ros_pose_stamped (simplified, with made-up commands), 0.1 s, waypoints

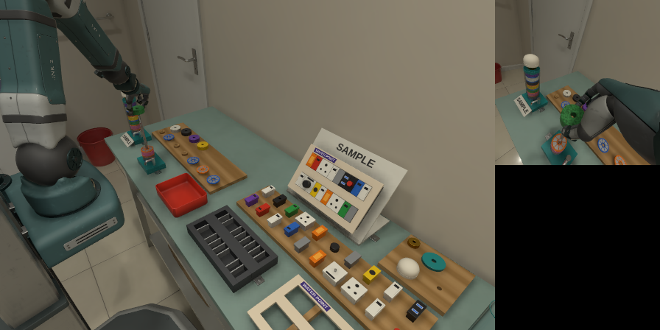R 426 356 254, -9 38 -92, 97 23 0, 28, tips 15 17 124, 15 75 125, 6 45 63. Base. Camera -14 -659 718, 58 58 -58, 70 -71 -1
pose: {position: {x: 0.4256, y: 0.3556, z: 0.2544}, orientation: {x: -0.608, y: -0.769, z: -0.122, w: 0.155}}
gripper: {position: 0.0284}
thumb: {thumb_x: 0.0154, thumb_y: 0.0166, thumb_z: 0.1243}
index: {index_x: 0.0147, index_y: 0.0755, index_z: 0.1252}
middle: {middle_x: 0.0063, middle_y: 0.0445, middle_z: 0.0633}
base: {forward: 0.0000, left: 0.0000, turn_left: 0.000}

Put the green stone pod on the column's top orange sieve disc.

pose: {position: {x: 0.4254, y: 0.3566, z: 0.2398}, orientation: {x: -0.607, y: -0.769, z: -0.122, w: 0.156}}
gripper: {position: 0.0133}
thumb: {thumb_x: 0.0153, thumb_y: 0.0236, thumb_z: 0.1236}
index: {index_x: 0.0159, index_y: 0.0686, index_z: 0.1244}
middle: {middle_x: 0.0063, middle_y: 0.0446, middle_z: 0.0633}
base: {forward: 0.0004, left: 0.0000, turn_left: 0.000}
